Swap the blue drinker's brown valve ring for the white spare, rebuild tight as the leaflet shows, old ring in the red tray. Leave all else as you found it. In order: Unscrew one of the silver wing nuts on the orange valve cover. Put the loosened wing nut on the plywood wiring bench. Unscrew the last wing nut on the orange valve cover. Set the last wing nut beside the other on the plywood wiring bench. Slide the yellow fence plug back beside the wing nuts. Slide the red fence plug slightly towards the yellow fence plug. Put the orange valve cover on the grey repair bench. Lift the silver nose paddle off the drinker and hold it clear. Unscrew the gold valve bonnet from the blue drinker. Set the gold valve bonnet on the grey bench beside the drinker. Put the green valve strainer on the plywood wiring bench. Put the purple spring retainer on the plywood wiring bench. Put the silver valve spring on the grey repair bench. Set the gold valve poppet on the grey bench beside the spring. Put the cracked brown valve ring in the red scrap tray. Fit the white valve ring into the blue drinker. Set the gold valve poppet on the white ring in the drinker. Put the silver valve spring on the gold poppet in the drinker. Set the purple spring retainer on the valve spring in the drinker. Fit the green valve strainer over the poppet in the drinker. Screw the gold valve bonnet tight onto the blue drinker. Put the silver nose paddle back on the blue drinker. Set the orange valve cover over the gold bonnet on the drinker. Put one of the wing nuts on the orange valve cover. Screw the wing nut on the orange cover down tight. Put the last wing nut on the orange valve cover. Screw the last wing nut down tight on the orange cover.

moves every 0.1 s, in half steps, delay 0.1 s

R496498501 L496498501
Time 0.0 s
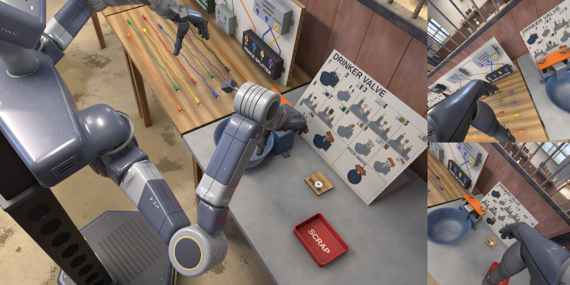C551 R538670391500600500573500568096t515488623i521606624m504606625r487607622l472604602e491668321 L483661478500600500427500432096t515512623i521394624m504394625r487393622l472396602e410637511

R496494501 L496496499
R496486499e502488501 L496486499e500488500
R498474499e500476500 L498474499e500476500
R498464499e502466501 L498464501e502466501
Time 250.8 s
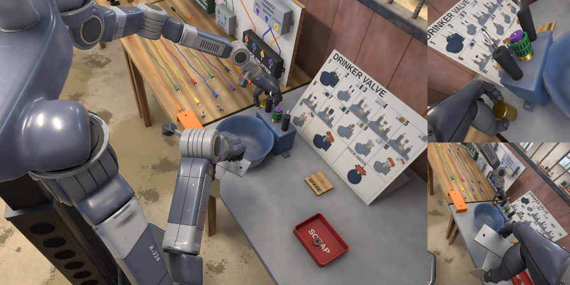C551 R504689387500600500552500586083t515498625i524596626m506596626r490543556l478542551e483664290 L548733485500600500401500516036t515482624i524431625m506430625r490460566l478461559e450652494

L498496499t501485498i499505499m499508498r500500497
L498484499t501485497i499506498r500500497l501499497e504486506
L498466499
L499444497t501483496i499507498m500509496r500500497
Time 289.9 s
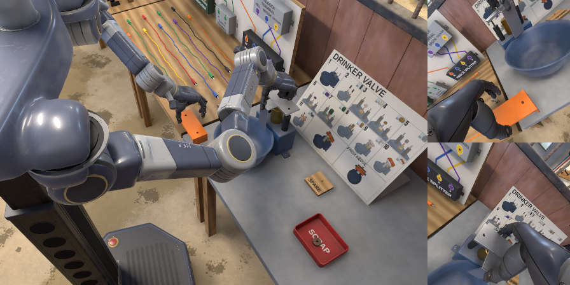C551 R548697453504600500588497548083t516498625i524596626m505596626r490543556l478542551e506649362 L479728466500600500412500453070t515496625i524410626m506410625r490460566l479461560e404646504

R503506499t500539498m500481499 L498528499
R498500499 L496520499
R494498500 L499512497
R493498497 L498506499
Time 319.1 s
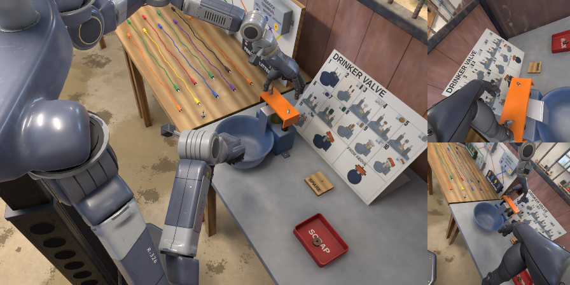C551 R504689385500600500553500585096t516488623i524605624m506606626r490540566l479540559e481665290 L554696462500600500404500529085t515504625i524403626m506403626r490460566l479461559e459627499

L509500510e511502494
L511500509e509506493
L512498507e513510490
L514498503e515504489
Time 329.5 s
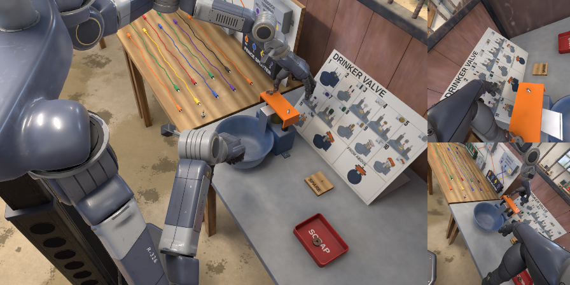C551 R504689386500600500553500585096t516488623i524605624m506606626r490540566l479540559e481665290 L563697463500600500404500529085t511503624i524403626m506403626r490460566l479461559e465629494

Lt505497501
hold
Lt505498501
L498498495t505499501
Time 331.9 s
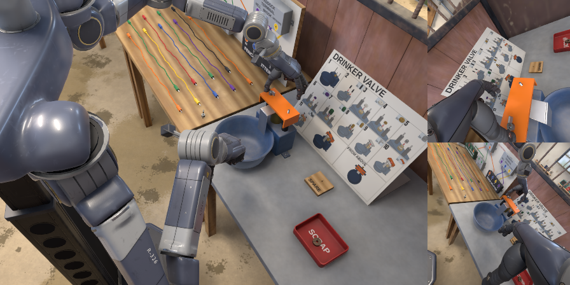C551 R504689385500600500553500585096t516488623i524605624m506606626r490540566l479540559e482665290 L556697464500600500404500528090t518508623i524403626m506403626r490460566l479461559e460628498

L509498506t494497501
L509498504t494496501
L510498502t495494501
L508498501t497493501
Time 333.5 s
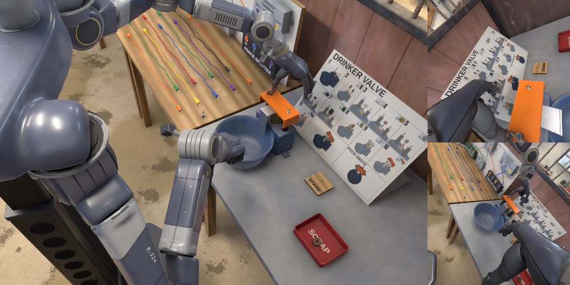C551 R503689386500600500553500585096t516488623i524605624m506606626r490540566l479540559e482665290 L562697464500600500404500529087t512505624i524403626m506403626r490460566l479461559e465628495

Lt505491502
hold
Lt506491502
Lt506490501
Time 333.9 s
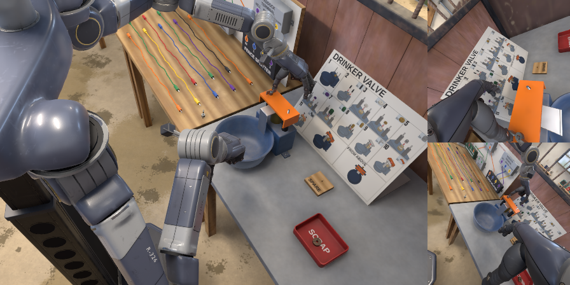C551 R503689386500600500553500585096t516488623i524605624m506606626r490540566l479540559e482665290 L562697464500600500404500529086t513504624i524403626m506403626r490460566l479461559e465628495

hold
hold
hold
L497496497t503496501i500504500m500505500
L493496501t501499500i500510499m500511499
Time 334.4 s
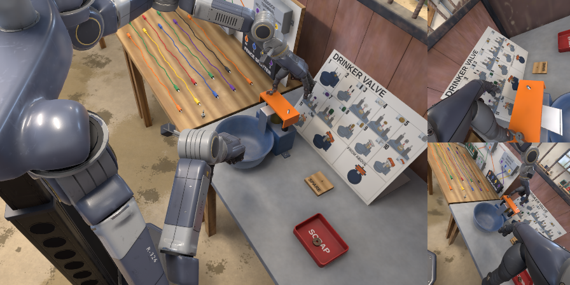C551 R503689386500600500553500585096t516488623i524605624m506606626r490540566l479540559e482665290 L562697464500600500404500529085t514503624i524403626m506403626r490460566l479461559e465628495

L490496504i500510499m500511499
L485492505t500501500i500510500m500512500
L487482506i500513500m500512500
L488474504i500513500m500512500
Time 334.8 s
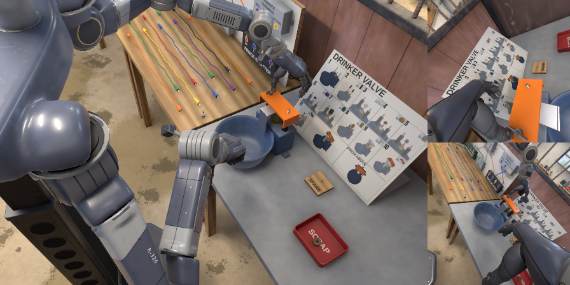C551 R504689385500600500553500585096t516488623i524605624m506606626r490540566l479540559e481665290 L560696465500600500404500529072t515502624i524414625m506415625r490460566l479461559e462628496

L474468505500498500500i500512500m500512500
L454466512500496500500t500495501i499501500m500501500e468470526
L430480519500494500500t501478500i499506499m500506498r500500498l500500498e445470536
L410494524500492500500t500494500i500505500m500504500r500500501l500500501e426480539
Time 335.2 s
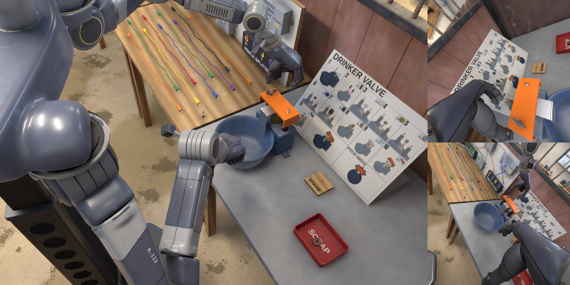C551 R504689385500600500553500585096t516488623i524605624m506606626r490540566l479540559e481665290 L554690467500600500404500527059t515502625i524428625m506428625r490460566l479461559e457623500

Re501498498 L401500527500490500500t500493499i500504500m500504500r500500501l500500501e419484536
L400502524500490500500t500493499i500502500m500502501l500500501e416486531
L402504525499492502500t500489499i500501500e414484526
L403502526499492502500t500487500
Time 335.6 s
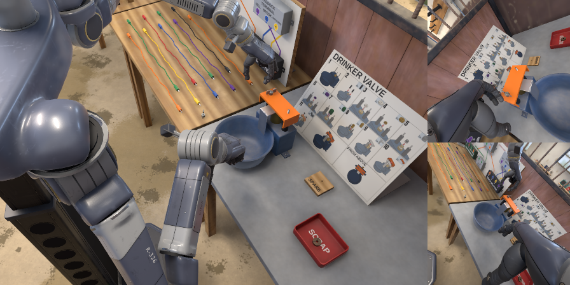C551 R503689386500600500553500585096t516488623i524605624m506606626r490540566l479540559e481665290 L534690472501600501402501520042t515489625i524432625m506432625r490460566l479461560e439619509

L402502523499490502500t500491499i500504499m500504499r500500499
L402504523499490502500t502476495i499512497m500512496r500500497l500500498
L404514524500490500500t500496500i500499500m501500500r499500500l501500500e405494500
L407526523500490500500t501490498i499503500m500503499r500500499l500500499
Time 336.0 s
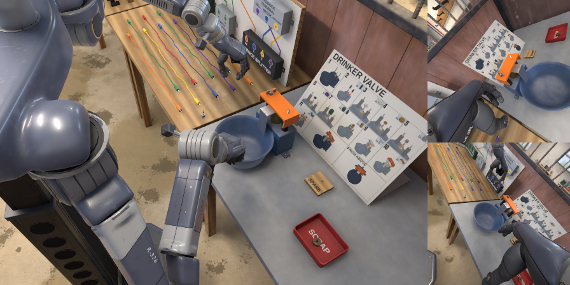C551 R504689386500600500553500585096t516488623i524605624m506606626r490540566l479540559e482665290 L512691478500600500401500513021t515473623i523437624m506437624r490460565l478461559e417617511

L416544520499492502500t499508502i501493502m500493502r500500502l500500501
L431564517499494502500
L450580512
L469592507i500498500m500498501
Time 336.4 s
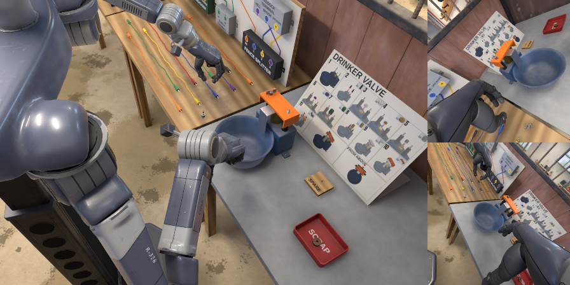C551 R503689386500600500553500585096t516488623i524605624m506606626r490540566l479540559e482665290 L494700483500600500400500507021t515471623i524435625m506434624r490460566l478461559e399621509

L484596502
L494596500e507568488
L496586499e513558488
L497570497
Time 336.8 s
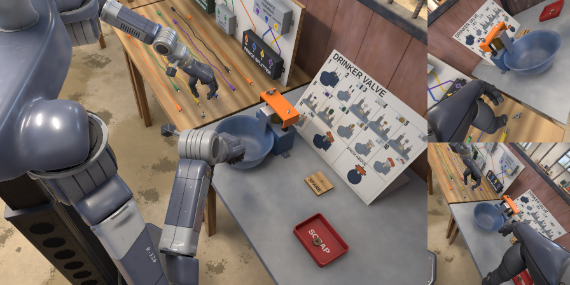C551 R504689386500600500553500585096t516488623i524605624m506606626r490540566l479540559e482665290 L490721484500600500400500507026t515474624i524433625m506432625r490460566l478461560e397635506

L499538497
L498510499
L498498499
hold
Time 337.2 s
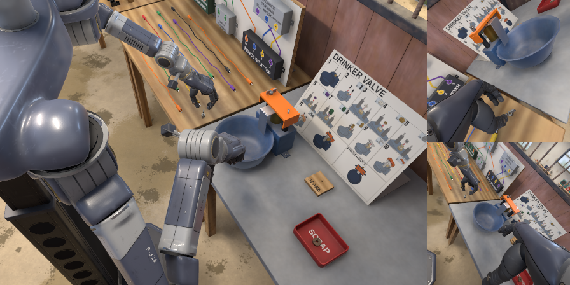C551 R504689386500600500553500585096t516488623i524605624m506606626r490540566l479540559e482665290 L490731484500600500400500507026t515474624i524433625m506432625r490460566l478461560e398642504

hold
L496524500500502500500
L494548500500504500500
L494548500
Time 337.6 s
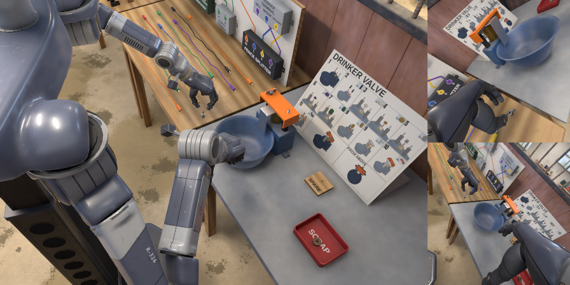C551 R504689386500600500553500585096t516488623i524605624m506606626r490540566l479540559e482665290 L490733484500600500400500507026t515474624i524433625m506432625r490460566l478461560e399643504

L496536499
L498524499
L499516497
hold
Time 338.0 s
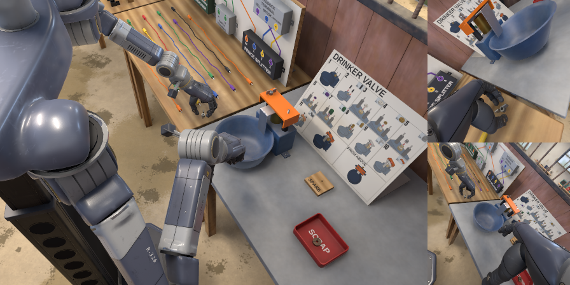C551 R504689386500600500553500585096t516488623i524605624m506606626r490540566l479540559e482665290 L489742484500600500400500508026t515474624i524433625m506432625r490460566l478461560e401647503

hold
L498500499
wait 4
Lt500497500i500503500m500504500
Lt500496500i500504500m500505500
Li500504500m500505500
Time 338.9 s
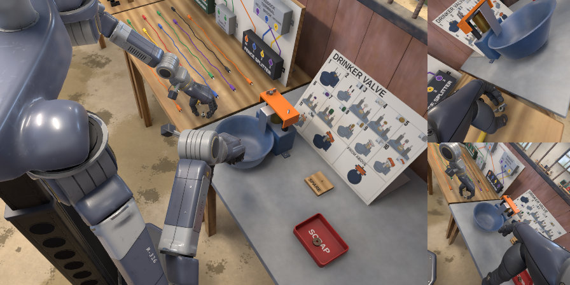C551 R504689386500600500553500585096t516488623i524605624m506606626r490540566l479540559e482665290 L489743484500600500400500508025t515473624i524433625m506433625r490460566l478461560e401648503

Lt500496500i500505500m500505500
Li500505500m500505500
Lt500497500i500505500m500505500
Lt500497500i500505500m500505500
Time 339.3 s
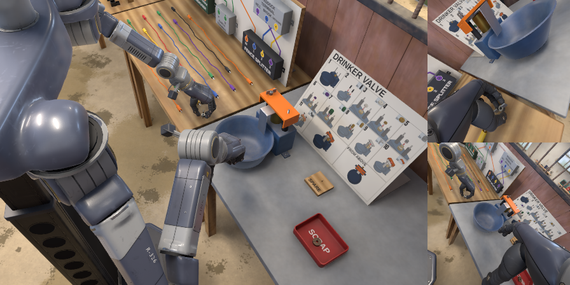C551 R504689386500600500553500585096t516488623i524605624m506606626r490540566l479540559e482665290 L489743484500600500400500508014t515469624i524438625m506440625r490460566l478461560e401647503

Lt500497500i500505500m500505500
Lt500497501i500506500m500505500
Lt500501501i500506500m500500499
Lt500499499i500502499m500501499
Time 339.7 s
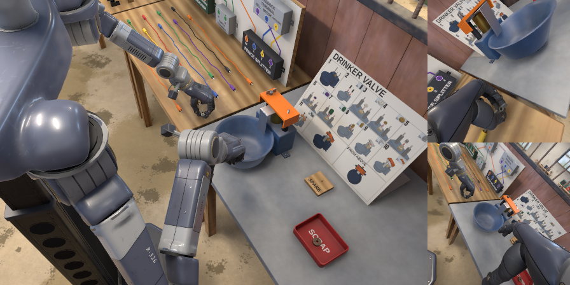C551 R504689386500600500553500585096t516488623i524605624m506606626r490540566l479540559e482665290 L489743484500600500400500508008t515467625i524443626m506445626r490460566l478461560e401647503

Lt500492497i499503498m500504498r500500499l501500499
Lt501485495i498505497m500507497r500500497l501500497
Lt502481494i498508497m499509497
L498498499i498509497r500500497
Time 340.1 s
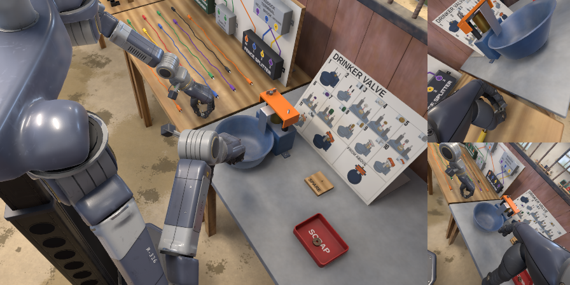C551 R504689386500600500553500585096t516488623i524605624m506606626r490540566l479540559e482665290 L489743484500600500400500508006t515466624i524444625m506446625r490460565l479461559e401647503

L498486499t502484495r500500497l501500497
L498470499i497510496m500506497
L500452500r500500497
L499436497r500500497l500500498
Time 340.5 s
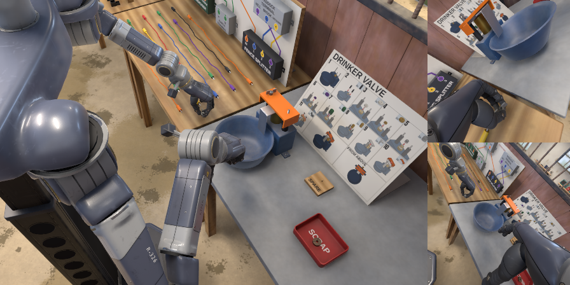C551 R504689386500600500553500585096t516488623i524605624m506606626r490540566l479540559e482665290 L489740484500600500400500508003t516464624i524444626m505447625r490460561l479461555e400646503

L499420497
L499406497
L501400498t501485494r500499498l500499499
L503400497
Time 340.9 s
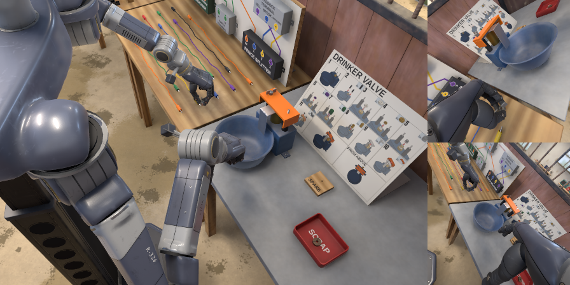C551 R504689386500600500553500585096t516488623i524605624m506606626r490540566l479540559e482665290 L489723484500600500400500508003t516464624i524444626m506448625r491460559l479461553e397635506

L513402490e512422513
L525406482t501485495i498511496m500505497r499499499l500499499
L544418470500504500500
L559432461500506500500
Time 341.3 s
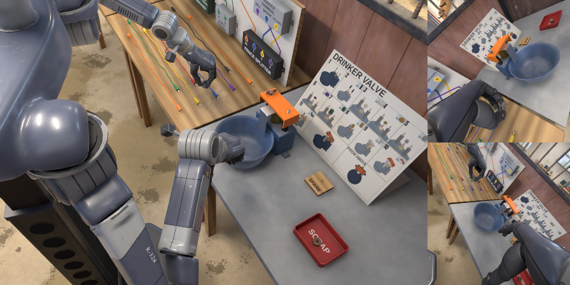C551 R503689386500600500553500585096t516488623i524605624m506606626r490540566l479540559e482665290 L492702482500600500400500508003t516464624i524444626m506447625r490459557l479460552e399619509

L573454454500508500500r500499499l500499499
L580472450500508500500e596500508
L584486447500508500500e605506501
L584492447501508498500e604510494
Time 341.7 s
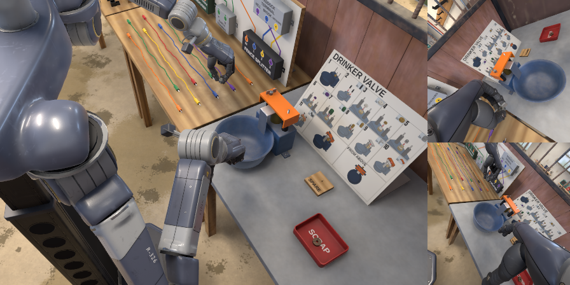C551 R504689386500600500553500585096t516488623i524605624m506606626r490540566l479540559e482665290 L508691473499600500401500514003t515464624i525444626m506447625r490458556l478458551e416616511

L584496446501508498500e600512487
L583496445501508498500e599510479
L582496447501506498500
L584494447501506498500
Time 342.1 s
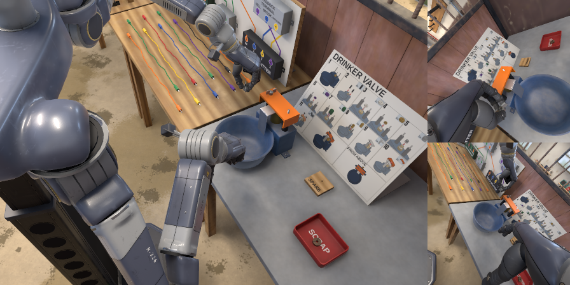C551 R504689386500600500553500585096t516488623i524605624m506606626r490540566l479540559e482665290 L527690461500600500402500520003t515464624i525444626m506447625r490458556l478458551e438617509

L584496447500508500500
L584496447500508500500e586510453
L576496451501506498500e573508454
L565498457499506497500e561508456
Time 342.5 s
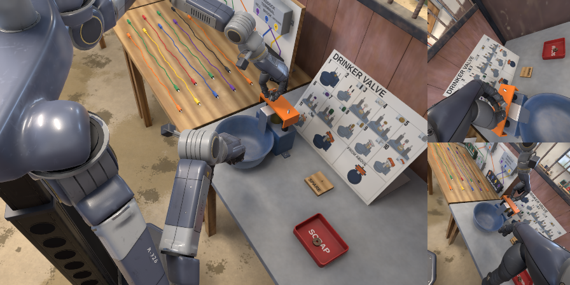C551 R504689386500600500553500585096t516488623i524605624m506606626r490540566l479540559e482665290 L546690450499600500403499526003t515464624i525444626m506447625r490458556l478458551e458620500

L544512472e542518465
L523520486501502498500e524522477
L507516494e511514489
hold
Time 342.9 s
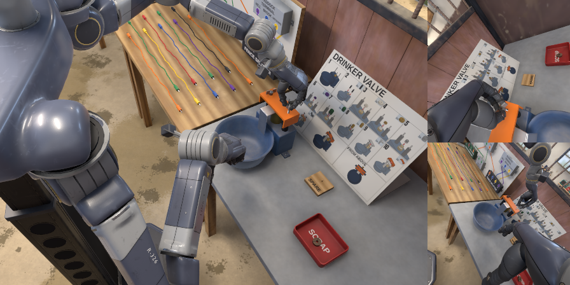C551 R504689385500600500553500585096t516488623i524605624m506606626r490540566l479540559e481664290 L557692443499600500404499529003t515464624i525444626m506447625r490458556l478458551e468623493

hold
hold
hold
hold
L499502502
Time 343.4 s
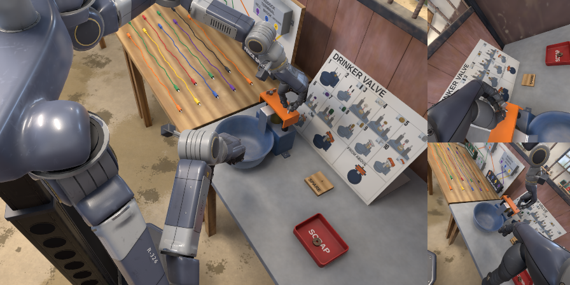C551 R504689385500600500553500585096t516488623i524605624m506606626r490540566l479540559e482665290 L557693443500600500404500529003t515464624i525444626m506447625r490458556l478458551e468623492

L501504503
L502504501
L500504500
hold
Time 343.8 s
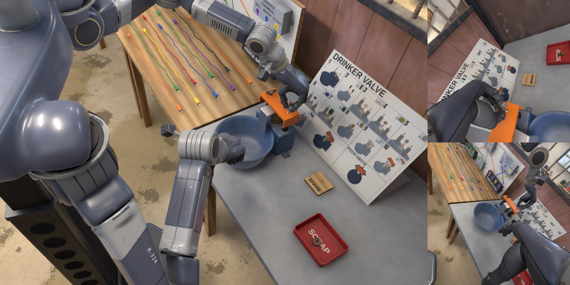C551 R504689385500600500553500585096t516488623i524605624m506606626r490540566l479540559e482665290 L558694444500600500404500529003t515464624i525444626m506447625r490458556l478458551e468624492

L495500502i497511495m500504498r500499500
L494500500
L494500498
L495500496
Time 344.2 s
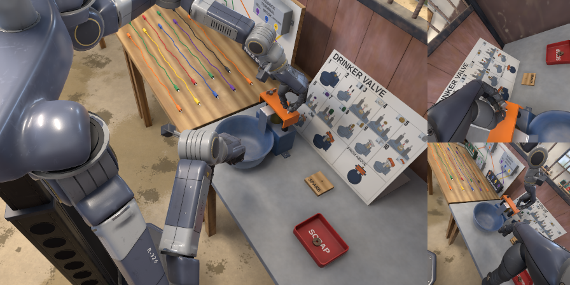C551 R504689385500600500553500585096t516488623i524605624m506606626r490540566l479540559e482665290 L558694444500600500404500529003t515464624i525445625m506447625r490457556l478458551e468624492

L498500495
hold
L501500498
hold
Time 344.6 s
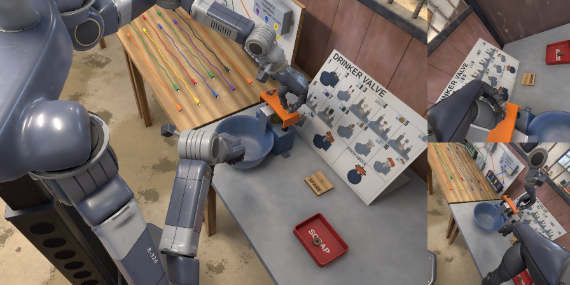C551 R504689385500600500553500585096t516488623i524605624m506606626r490540566l479540559e482665290 L558695444500600500404500529003t515464624i524445625m506447625r490457556l478458551e468625492

L500500500
L499498502
L499498504
L497500501
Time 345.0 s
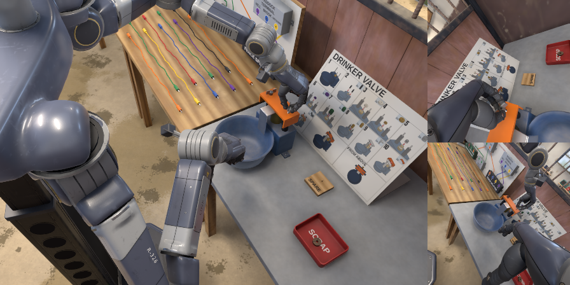C551 R504689385500600500553500585096t516488623i524605624m506606626r490540566l479540559e482665290 L558695444500600500404500529003t515464624i524445625m506447625r490457556l478458551e468625492

L496500499
Lt503484494i497511496
hold
hold
